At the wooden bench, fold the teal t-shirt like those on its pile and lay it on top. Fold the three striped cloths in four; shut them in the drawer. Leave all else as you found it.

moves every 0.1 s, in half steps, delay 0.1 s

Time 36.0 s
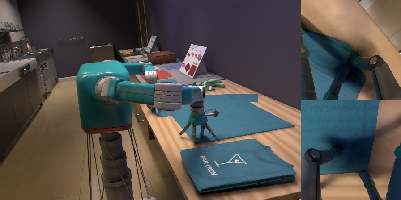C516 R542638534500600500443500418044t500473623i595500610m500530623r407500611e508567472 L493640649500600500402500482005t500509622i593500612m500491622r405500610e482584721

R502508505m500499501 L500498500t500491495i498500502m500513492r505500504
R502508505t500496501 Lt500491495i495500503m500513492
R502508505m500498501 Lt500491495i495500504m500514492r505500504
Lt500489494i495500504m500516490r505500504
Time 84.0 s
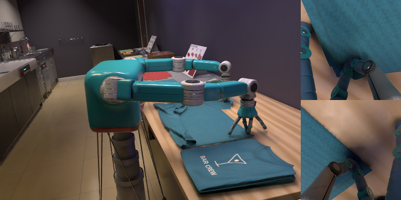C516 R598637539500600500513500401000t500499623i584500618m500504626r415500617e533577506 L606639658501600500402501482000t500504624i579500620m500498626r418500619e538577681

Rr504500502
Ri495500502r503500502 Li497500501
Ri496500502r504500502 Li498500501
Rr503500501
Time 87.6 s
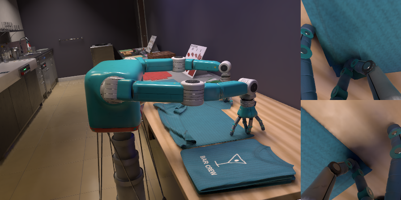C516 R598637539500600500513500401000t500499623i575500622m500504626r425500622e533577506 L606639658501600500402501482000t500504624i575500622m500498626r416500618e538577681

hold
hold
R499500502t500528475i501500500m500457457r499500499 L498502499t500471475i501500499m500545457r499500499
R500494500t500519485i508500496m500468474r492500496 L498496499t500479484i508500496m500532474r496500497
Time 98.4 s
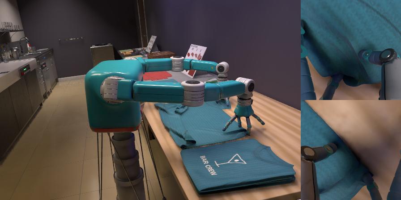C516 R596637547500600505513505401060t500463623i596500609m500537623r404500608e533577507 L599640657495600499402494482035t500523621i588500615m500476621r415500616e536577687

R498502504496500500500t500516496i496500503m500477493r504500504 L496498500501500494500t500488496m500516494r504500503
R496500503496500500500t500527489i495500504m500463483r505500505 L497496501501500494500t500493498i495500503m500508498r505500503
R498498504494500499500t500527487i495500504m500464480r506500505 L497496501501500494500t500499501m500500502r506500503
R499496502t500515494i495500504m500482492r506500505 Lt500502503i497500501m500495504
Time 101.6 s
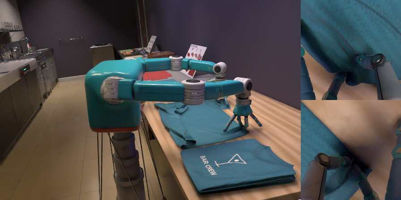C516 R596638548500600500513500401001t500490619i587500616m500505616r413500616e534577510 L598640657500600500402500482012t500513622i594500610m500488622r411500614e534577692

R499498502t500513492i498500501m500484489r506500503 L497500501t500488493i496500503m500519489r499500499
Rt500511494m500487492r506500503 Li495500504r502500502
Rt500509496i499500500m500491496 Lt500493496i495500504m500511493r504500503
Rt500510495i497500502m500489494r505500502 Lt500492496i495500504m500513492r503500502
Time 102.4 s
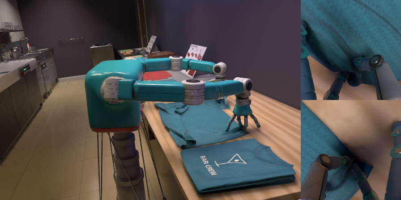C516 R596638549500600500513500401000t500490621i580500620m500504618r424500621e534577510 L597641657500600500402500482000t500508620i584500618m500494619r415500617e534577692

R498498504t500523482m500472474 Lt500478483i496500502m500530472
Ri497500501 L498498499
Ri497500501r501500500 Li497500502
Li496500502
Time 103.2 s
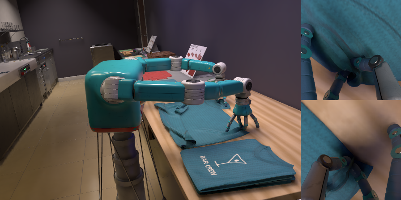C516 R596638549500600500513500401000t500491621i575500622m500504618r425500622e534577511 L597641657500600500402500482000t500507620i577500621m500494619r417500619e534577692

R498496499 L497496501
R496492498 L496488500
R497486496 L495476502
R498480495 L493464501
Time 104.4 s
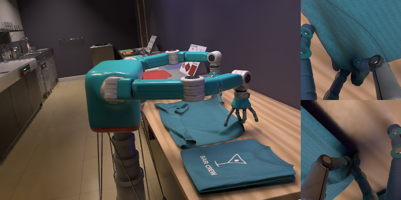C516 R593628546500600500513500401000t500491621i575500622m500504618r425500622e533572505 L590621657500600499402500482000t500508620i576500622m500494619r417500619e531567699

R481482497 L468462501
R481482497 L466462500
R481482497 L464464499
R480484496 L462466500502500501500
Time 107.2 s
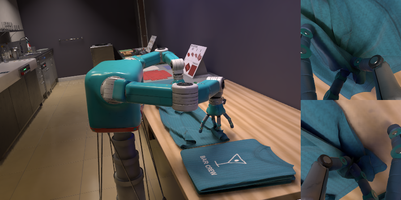C516 R564632542500600500513500401000t500491621i575500622m500504618r425500622e523572481 L533627651500600499402499482000t500507620i576500622m500494619r417500619e514565721

R496504500 L489514499
R496502500 L494508499
hold
hold
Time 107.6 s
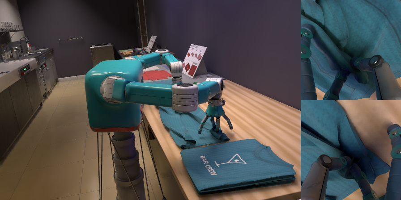C516 R563633542500600500513500401000t500491621i575500622m500504618r425500622e523572481 L531630650500600499402499482000t500507620i576500622m500494619r417500619e514567721

hold
hold
hold
hold
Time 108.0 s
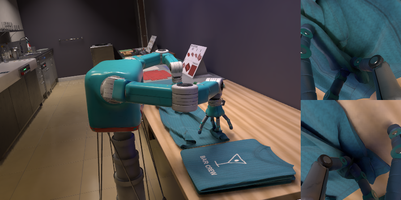C516 R563633542500600500513500401000t500491621i575500622m500504618r425500622e523572481 L531630650500600499402499482000t500507620i576500622m500494619r417500619e514567721

hold
hold
hold
hold
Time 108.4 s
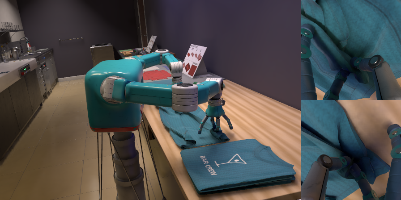C516 R563633542500600500513500401000t500491621i575500622m500504618r425500622e523572481 L531630650500600499402499482000t500507620i576500622m500494619r417500619e514567721

hold
hold
Rt500515488i505500498m500481484r495500498 Lt500486489i504500498m500521482r497500498
Rt500497498i513500493m500503499r489500494 Lt500505499i511500494m500498498r493500495
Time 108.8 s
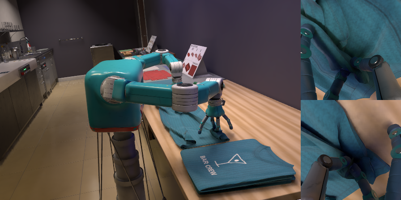C516 R563633542500600500513500401000t500491621i575500622m500504618r425500622e523572481 L531630650500600499402499482000t500507620i576500622m500494619r417500619e514567721

Rt500481502i516500490m500523505r485500491 Lt500521503i518500489m500478504r488500491
Rt500478503i514500491m500528506r486500491 Lt500524504i514500491m500473505
Rt500481503i511500492m500526505r490500493 Lt500520503i510500493m500475504
Rt500492501m500512502r493500495 Lt500508501i506500495m500488501r496500497
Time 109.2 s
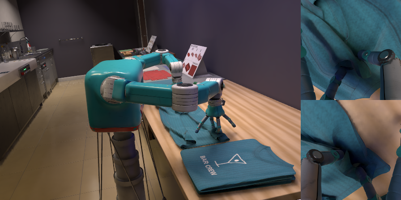C516 R563633542500600500513500401037t500473623i592500612m500524623r409500613e523572481 L531630650500600499402499482038t500527623i592500612m500476623r406500611e514567721

Rt500499500m500504500 Lt500501500m500496500
hold
Rr499500499 Lm500501500
Lr498500498
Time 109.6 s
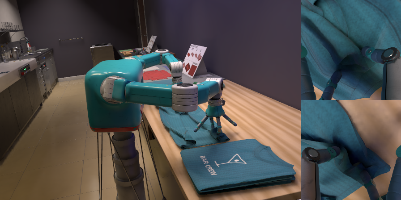C516 R563633542500600500513500401049t500469623i596500609m500531623r404500609e523572481 L531630650500600499402499482050t500531623i595500609m500469623r405500610e514567721

hold
hold
R498486499 L497488501
R498474499 L496476500
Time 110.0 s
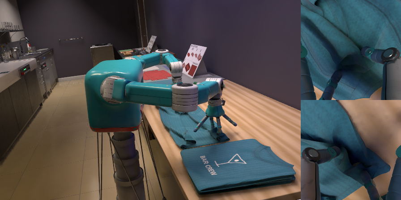C516 R563633542500600500513500401048t500469623i596500609m500531623r404500608e523572481 L531630650499600499402499482049t500531623i595500610m500469623r405500610e514567721

R498460499 L496462500
R499452497 L496454500
R500448496 L497450501
R498448495 L499450502
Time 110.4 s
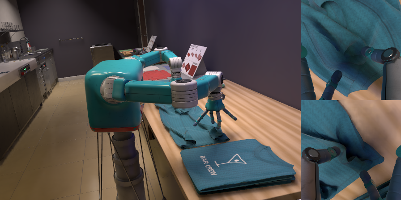C516 R563625541500600500513500401048t500469623i596500609m500531623r404500608e523569480 L531622650500600499402500482048t500531623i595500610m500469623r405500610e513564721

R498448490 L503452508
R496452482 L506454514
R495454475 L509454521
R494460472 L509458521
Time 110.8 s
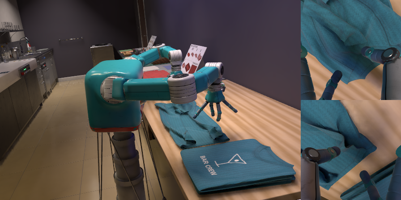C516 R562614538500600500513500401048t500469623i596500609m500531623r404500608e521564478 L532612653500600499402499482048t500531623i595500610m500469623r405500610e511558722

R494470477 L509470518
R497480485 L505482512
R497490494 L503490506
hold
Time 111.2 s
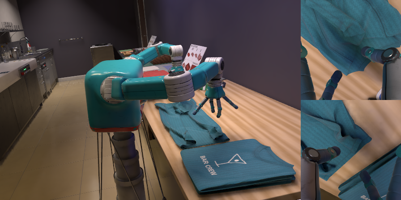C516 R562609534500600500513500401048t500469623i596500609m500531623r404500608e518560475 L534607656500600499402499482048t500531623i595500610m500469623r405500610e508555724

R498498499
hold
hold
hold
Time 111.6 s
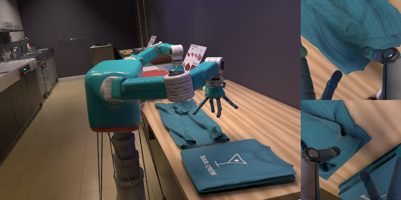C516 R562609534500600500513500401048t500469623i596500609m500531623r404500608e518560475 L534606656500600499402499482048t500531623i595500610m500469623r405500610e507555724

B500500496
B500500484
B500500466
R496496498 L497496496 B500499451
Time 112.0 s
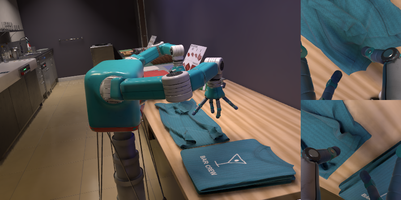C516 R560609531500600500510500400048t500469623i596500609m500531623r404500608e516560474 L536607654500600499401499485048t500531623i595500610m500469623r405500610e510555723

B500498442
B500496436
R498498499 B500494435
B500491442
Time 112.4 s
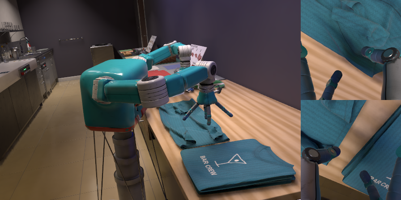C516 R547609514500600500492500400048t500469623i596500609m500531623r404500608e496560466 L546606639499600499400499502048t500531623i595500610m500469623r405500610e531555713

B500489453
B501487466
B501486481
R500498500
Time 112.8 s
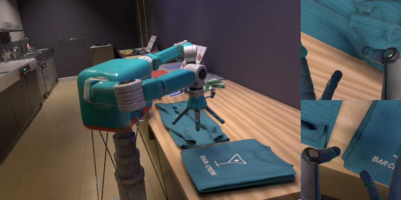C516 R537609503500600500480500402048t500469623i596500609m500531623r404500608e477560462 L551606627499600500401499515048t500531623i595500610m500469623r405500610e548555701

R500496504 L497498505
hold
hold
hold
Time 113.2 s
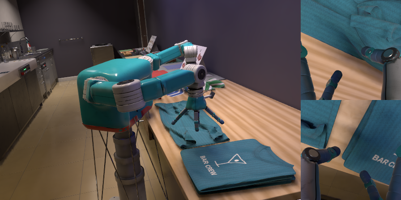C516 R536609503500600500479500402048t500469623i596500609m500531623r404500608e476560462 L551607628499600500401500515048t500531623i595500610m500469623r405500610e548555700

R495498504500506500500 L502498483500498500500 B500500500
R492498507500512500500 L505498464500496500500
R485496510500520500500 L506496446501494498500
R485498512500524500500 L512498434501492498500m500499500
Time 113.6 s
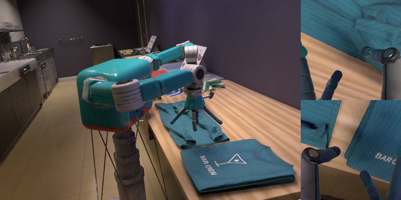C516 R535609504500600500475500403048t500469623i596500609m500531623r404500608e475560462 L551607624499600499401499514048t500531623i595500610m500469623r405500610e551556697

R485500515500526500500 L514500426500492500500
R483500518500528500500 L512500422498492499500
R481500519500528500500 L512500421498490499500
R483500520500528500500 L512502421500490500500
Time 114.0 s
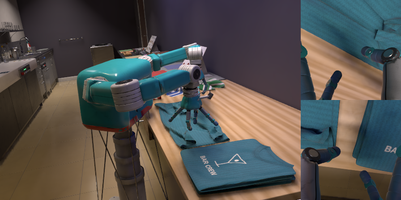C516 R532609507500600500456500410048t500469623i596500609m500531623r404500608e475560461 L554607608499600500400499508049t500531623i595500610m500469623r405500610e559558680

R483502520500530500500 L512504421501492498500
R484502521500530500500 L512504421499492497500
R484502521499528502500 L512504421498490499500e505500421
R483504523501528503500 L512504421498490499500
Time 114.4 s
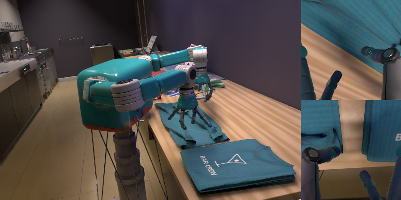C516 R529610512501600500435500424048t500469623i596500609m500531623r404500608e475560461 L558609588500600500400500500049t500531623i595500610m500469623r405500610e563560662

R483504523502530501500 L512506421498492499500
R483504523500530500500 L512506421500492500500
R485504524500530500500 L512506421500490500500
R486506527500530500500 L512508422498490499500
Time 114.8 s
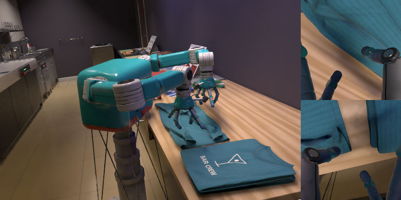C516 R526612516500600500420500440048t500469623i596500609m500531623r404500608e476560462 L562611571499600501400499493049t500531623i595500610m500469623r405500610e562561645

R486510527501528498500 L512512422498492499500
R485512528501526498500 L512514421499494502500
R486516527501526498500 L511518420499494502500
R486520527501526498500 L509524423497494501500
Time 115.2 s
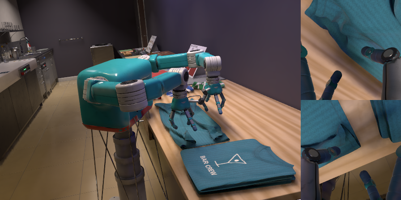C516 R523615522501600500409501458048t500469623i596500609m500531623r404500608e478561463 L565614553498600500401498487049t500531623i595500610m500469623r405500610e558562628

R486528527501528498500 L509532428497494501500
R487534525502530496500 L509538435498494504500
R489540517501522494500e505520503 L507548452498496504500
R492544511501512494500e501520498 L506552472498498504500
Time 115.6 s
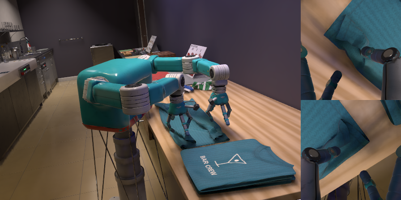C516 R520622527504600501403504478048t500469623i596500609m500531623r404500608e480564464 L567622538495600500402495483049t500531623i595500610m500469623r405500610e548567610

R494534506 L505544487498498504500
R496522503501502498500 L501528494
R497512501 L499514497
hold
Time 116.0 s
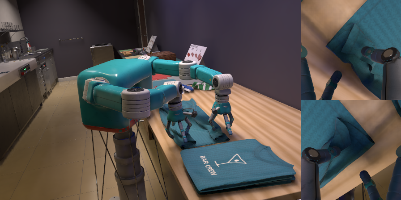C516 R520629528506600501402507482048t500469623i596500609m500531623r404500608e481568464 L567631536493600499402493482049t500531623i595500610m500469623r405500610e542573603

L499498502500500500500
L499496502
hold
hold
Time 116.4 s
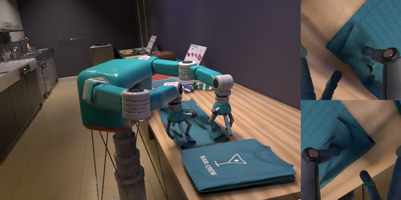C516 R520630528506600501402507482048t500469623i596500609m500531623r404500608e481569464 L567632536493600499402493482049t500531623i595500610m500469623r405500610e542573603

hold
R499502502 L498502499
R499508502 L498508499
R497516501 L499516502
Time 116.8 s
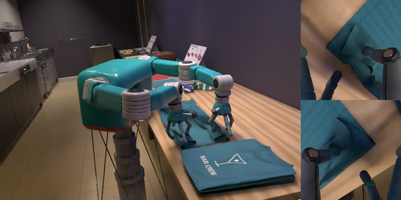C516 R520630528507600501402507482048t500469623i596500609m500531623r404500608e481569464 L567632536493600499402493482049t500531623i595500610m500469623r405500610e541573602

R498520499 L499520502
R498522499 L497522501
R497520501 L497522501
R499516502t500499500 L500516500
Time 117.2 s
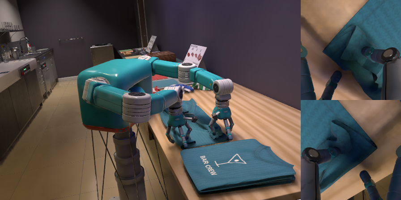C516 R520635528506600501402507482048t500469623i596500609m500531623r404500608e481572464 L567637536493600499402493482049t500531623i595500610m500469623r405500610e541576602

R499510502 L500508500
hold
Lt500501500
hold
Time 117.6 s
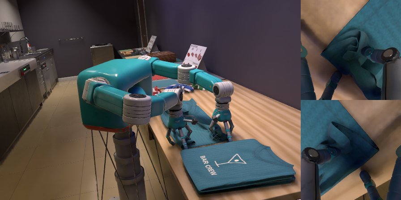C516 R520637528507600501402507482048t500469623i596500609m500531623r404500608e481573465 L567639536493600499402493482049t500531623i595500610m500469623r405500610e540577601

Rt500498501
Rt500499501 Lr499500499
Rt500503499m500494498r501500501 L497498501t500495499i501500499m500507498
R500500500t500501500m500498500r501500500 Lt500498500m500502500
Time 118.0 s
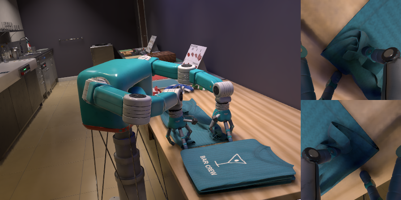C516 R520637528507600501402507482048t500470623i596500609m500531623r404500608e481573465 L567639536493600499402493482050t500531623i595500610m500469623r405500610e540577601

Rt500504499i499500500m500493498r501500501 Lt500494499m500509498r499500499
R497498501500500500500t500499501i500500499m500502501r499500499 Lt500501501m500499501r498500498
R497498501t500504500i499500500m500494499r500500501 Lt500498501m500501501
Rt500501501i502500499m500501501r499500500 Lt500495499i501500499m500506499r498500498
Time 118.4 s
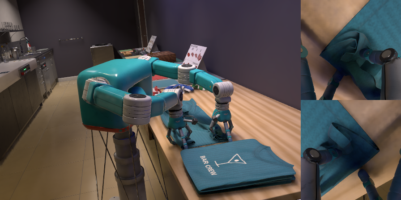C516 R520637528507600501402507482042t500472622i595500609m500527622r404500609e481573465 L567639536493600499402493482041t500528623i595500610m500474622r406500611e540577602

R500498500t500504499i501500500m500493498r501500501 L497498501t500488496i498500501m500516494r501500501
Rt500510496i498500502m500485494r503500502 Lt500500499i502500498m500499500r497500497
Rt500499501i499500500m500502501r499500499 Lt500504501m500494502
Rr499500499 L498496499t500507502i506500495r497500497
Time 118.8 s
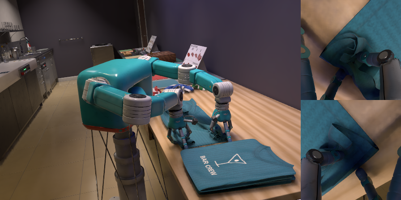C516 R520637528507600501402507482025t500479621i595500610m500517619r406500610e481573465 L567639536493600499402493482029t500522621i592500612m500480621r407500611e540577602

R499498502t500497502i502500499m500504503 Lt500500501i503500497m500501500
Rt500505498i500500501m500493498r502500502 Lt500493498i501500499m500511496r499500499
R500498500t500510496i497500502m500485494r505500504 L497498501t500487495i497500502m500520492r501500501
Rt500499501i500500501m500502501r499500499 Lt500499500i502500498m500501500r497500497
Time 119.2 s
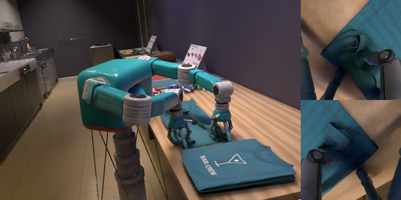C516 R520637528507600501402507482032t500477622i596500608m500522622r404500609e481574465 L567639535493600499402493482033t500524622i594500611m500478622r407500611e540577601

Rt500498501m500501501r498500498 Lt500494499i502500498m500507498r498500498
R500496500t500504499i499500501m500495498r501500500 L497498501t500489495i501500499m500513493r501500500
R502496501t500514493i496500503m500480489r505500504 Lt500481490i498500502m500524485r503500503
Rt500521488i495500504m500471481 L497498501t500486492i496500503m500519488r504500503
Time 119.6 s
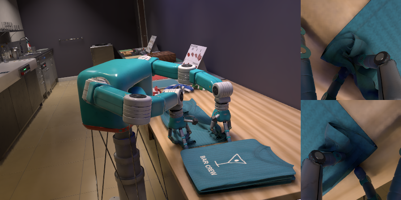C516 R521637528507600501402507482019t500482621i594500610m500515620r406500610e481574465 L567639535493600499402493482005t500511618i590500614m500493616r410500614e540577602

R499498502t500515491i495500504m500479486r505500504 Lt500493498i496500503m500510496r503500502
Rt500507498i495500504m500491496r505500504 L497496501t500497500m500505499r503500502
Ri494500504r506500504 Lt500496499i497500502m500506498r504500503
R499498502t500509496i494500504m500489494r506500504 Lt500495499m500505499r505500503
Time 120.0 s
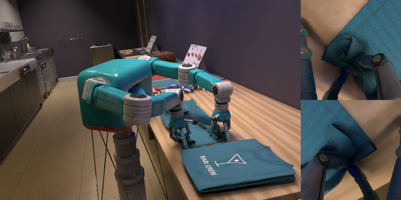C516 R521637528507600501402507482000t500490618i588500615m500503615r412500615e481574465 L567639536493600499402493482003t500511619i586500617m500494617r414500616e541577602

Rt500510496i494500504m500489496r506500504 L496498500t500495499m500504500r504500502
R502498501t500507498i494500503m500493499r506500503 Lt500497499i503500498m500501501r499500499
Rt500505499i494500503m500497501r505500503 Lt500501502i507500495m500496503r491500494
Rt500504499i494500503m500498501r504500502 Lt500504502i509500493m500493503r487500490
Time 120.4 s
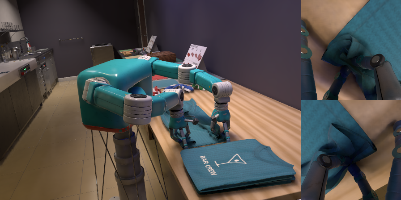C516 R521637529507600501402507482000t500490621i582500619m500503617r418500619e482574465 L566639535493600499402493482004t500510621i585500617m500493619r417500619e541577602

Ri496500502m500499501r503500501 Lt500503502i509500492m500495503
Rt500503499i502500499m500501501r497500498 L497498501t500497499i505500495m500504498
R500498500t500500501i512500493m500505503r489500493 L496498500t500492496i501500499m500513493r499500499
Rt500499501i515500491m500508503r488500493 Lt500488494i498500502m500519489r502500502
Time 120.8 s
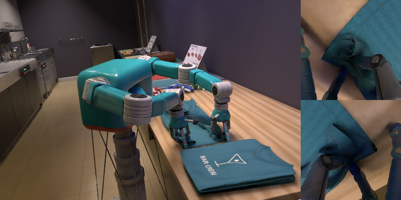C516 R521637529507600501402507482001t500490622i579500620m500504620r420500620e482574465 L566639535493600499402493482007t500510622i592500612m500490621r408500612e541577602

Rt500498501m500508503r489500493 Lt500491495i496500503m500515492r504500503
Rt500499501i510500493m500504502r490500493 Lt500489494m500517490r504500503
R499496502t500504498i505500496m500494497r495500496 Lt500483488i497500502m500526480
Rt500511494i499500500m500483491r500500499 Li496500502r504500502
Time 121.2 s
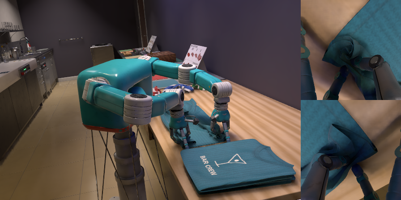C516 R521638529507600501402507482008t500489623i594500610m500511623r406500611e482574465 L566639535493600499402493482003t500509621i588500616m500492621r412500615e541577602

Rt500516490i496500504m500477484r504500503 Lt500483489i495500503m500525481r503500502
R500498500t500516489i495500504m500477483r505500504 Lt500481486i495500503m500528477r503500502
Rt500523482i495500504m500469471r503500502 Lt500477482i494500503m500532470r505500503
Rt500524481i495500504m500468469r502500502 L497498501t500477481m500532469r503500502
